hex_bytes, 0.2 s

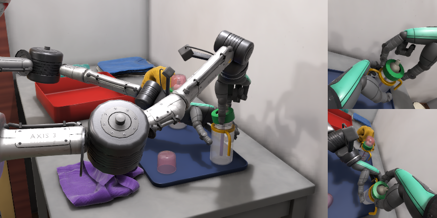R 147 396 946, -2 100 3, 23 -2 97, 48, tips 15 14 124, 23 77 125, 6 77 124, -10 43 56, -22 42 51. L 147 459 946, 48 44 -76, -84 0 -54, 69, tips 15 -5 125, 21 -89 125, 4 -89 125, -12 -89 121, -28 -91 109. Base. Camera 530, 0 38 93, 100 -1 0

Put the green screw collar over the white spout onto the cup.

7F27FB7C280F91391BA82800800800800800800800800800800800800800800800800800800800800800486800800800800800800800800800800800800800800800800800800
